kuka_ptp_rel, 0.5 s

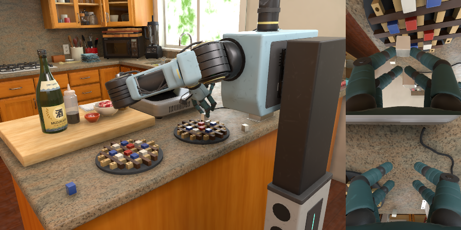R joints 102 43 -111 86 -80 78 -52, 534 -235 120, -1 0 -100, 3 -100 0, 34, tips 19 -25 131, 19 25 131, -19 25 131, -19 -25 131. L joints 66 37 -79 126 -101 69 76, 318 -30 114, -8 -48 -87, 98 -17 0, 18, tips 18 17 131, 19 -18 131, -19 -9 128, -19 10 128. Torso joints 791. Base. Camera -426 784 469, 73 -61 -32, -65 -76 -2

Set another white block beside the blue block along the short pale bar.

R: PTP_REL {A1 -0.05, A2 -0.07, A3 -0.01, A4 -0.07, A5 -0.01, A6 -0.03, A7 0.00}
R: GRIP(34.4)
L: PTP_REL {A1 -3.14, A2 -3.13, A3 -4.88, A4 -0.59, A5 -10.97, A6 -3.76, A7 10.77}
L: GRIP(3.2)
L: SET_thumb({thumb_x 0.0, thumb_y 1.5, thumb_z 0.1})
L: SET_index({index_x 0.0, index_y -1.3, index_z 0.3})
L: SET_middle({middle_x 0.0, middle_y -1.9, middle_z 0.9})
L: SET_ring({ring_x 0.0, ring_y 1.8, ring_z 0.7})
